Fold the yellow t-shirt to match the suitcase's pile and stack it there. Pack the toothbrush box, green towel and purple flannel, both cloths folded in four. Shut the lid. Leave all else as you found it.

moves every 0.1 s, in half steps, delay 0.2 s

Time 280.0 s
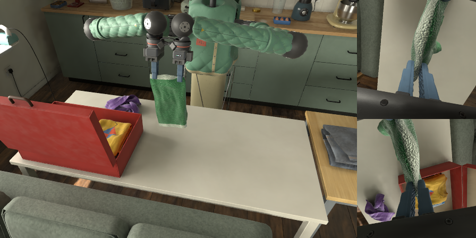C541 R472650488496598479481479404007e389633586 L499650482496598479519521596010e621623522

B504440501
B504441500
B504443499
B504446500
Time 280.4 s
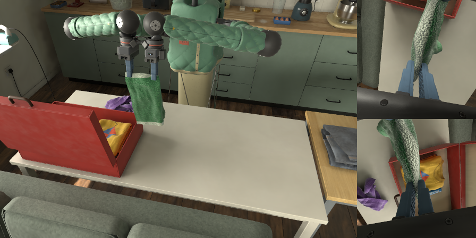C541 R446650491496598479481479404007e364633589 L472650485497598479519521596010e595623525

B504447500
B504451500
B503455500
B503459500
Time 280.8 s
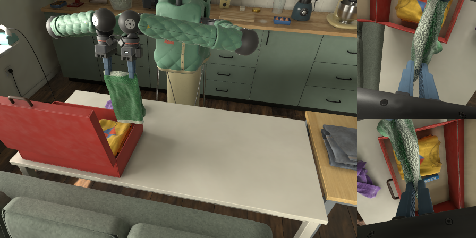C541 R422650494496598479480479404007e340633592 L449650488497598479519521596010e572623528

B503463500
B503467500
B502473500
B502476500
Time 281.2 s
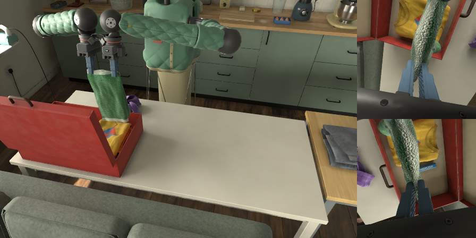C541 R405650497496598479480479404007e323633594 L431650491496598479519521596010e554623530

B501482500
B501486500
B501491500
hold
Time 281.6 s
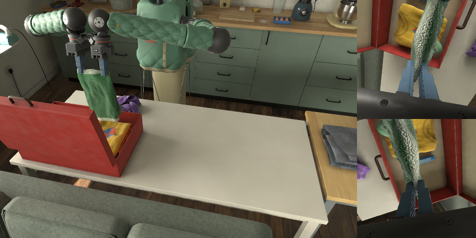C541 R395650498496598479480479404007e313633595 L421650492497598479519521596010e544623531

hold
hold
hold
hold
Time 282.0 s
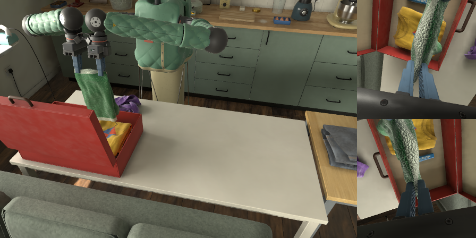C541 R392650498496598479480479404007e310633595 L419650492497598479519521596010e542623532

hold
hold
hold
hold
